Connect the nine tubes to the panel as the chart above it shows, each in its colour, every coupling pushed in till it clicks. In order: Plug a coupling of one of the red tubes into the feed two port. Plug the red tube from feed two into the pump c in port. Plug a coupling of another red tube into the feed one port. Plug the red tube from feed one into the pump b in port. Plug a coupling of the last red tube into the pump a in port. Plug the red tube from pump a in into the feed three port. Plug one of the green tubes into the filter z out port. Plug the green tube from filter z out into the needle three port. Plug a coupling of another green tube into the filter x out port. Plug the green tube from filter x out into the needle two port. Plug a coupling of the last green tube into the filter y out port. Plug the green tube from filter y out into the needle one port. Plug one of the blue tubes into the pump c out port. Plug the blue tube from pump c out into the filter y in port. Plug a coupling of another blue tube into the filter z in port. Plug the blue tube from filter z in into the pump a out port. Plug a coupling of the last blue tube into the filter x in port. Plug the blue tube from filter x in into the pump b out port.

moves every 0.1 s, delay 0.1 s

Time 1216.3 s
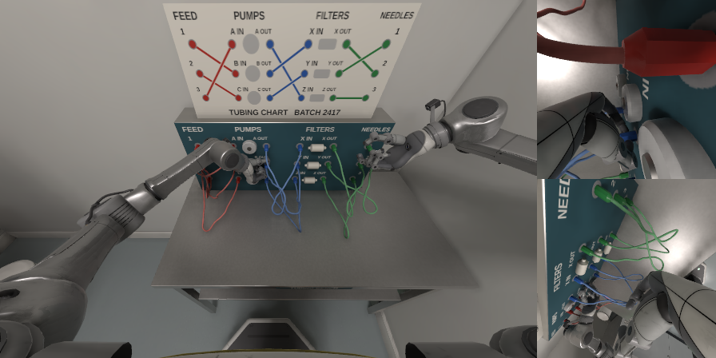C547 R565576350400500508500600500017t516527622i518574624m507547580r489544571e652551266 L499626389579522557521403508005t517464622i518434624m507452568r489454560e401601307 E500546

Lt500500499i500500499
Lt499504500i499496500m500500501r500500501
Lt499509501i499491500m500501506r500502505
Lr500501506
Lt499504500i499496500m500500507r500501506
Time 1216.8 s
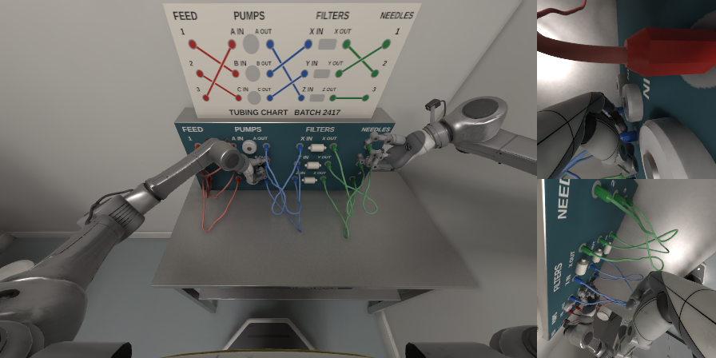C547 R565576350400500508500600500017t516527622i518574624m507547580r489544571e652551266 L499626389579522557521403508014t516470622i518428623m507453572r489455564e401601307 E500546

Lt500501500m500500506r500501506
Li500501500m500500505
L498499497r500501503
L496498495m500500502
